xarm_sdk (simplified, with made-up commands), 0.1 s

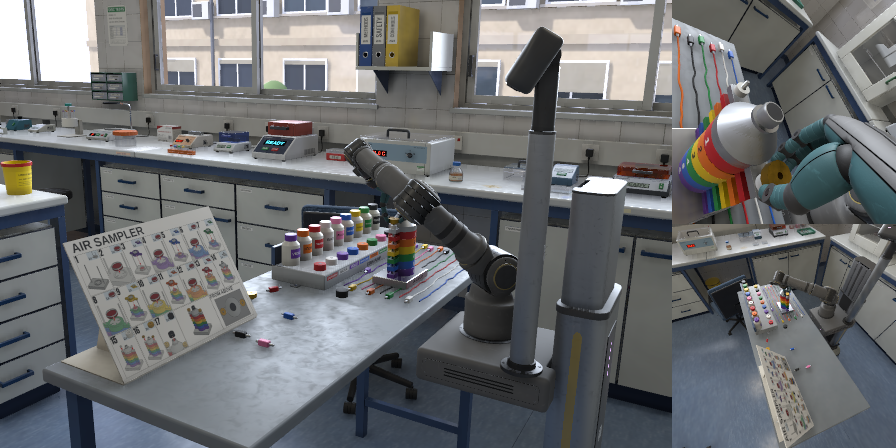R 391 -120 198, 0 0 -100, -80 -61 0, 22, tips 13 22 105, 18 56 106, 4 57 105. Base. Camera -365 1462 606, 50 -83 -24, -86 -52 1
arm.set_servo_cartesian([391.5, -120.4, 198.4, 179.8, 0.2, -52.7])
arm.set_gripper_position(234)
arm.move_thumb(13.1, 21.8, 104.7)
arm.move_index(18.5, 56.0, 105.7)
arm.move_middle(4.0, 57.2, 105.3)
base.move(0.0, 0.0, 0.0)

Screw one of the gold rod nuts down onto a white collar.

arm.set_servo_cartesian([392.2, -119.1, 202.1, 179.8, 0.2, -29.7])
arm.set_gripper_position(262)
arm.move_thumb(13.1, 19.8, 104.7)
arm.move_index(18.5, 56.4, 105.4)
arm.move_middle(4.0, 59.2, 105.3)
base.move(0.0, -0.1, 0.0)
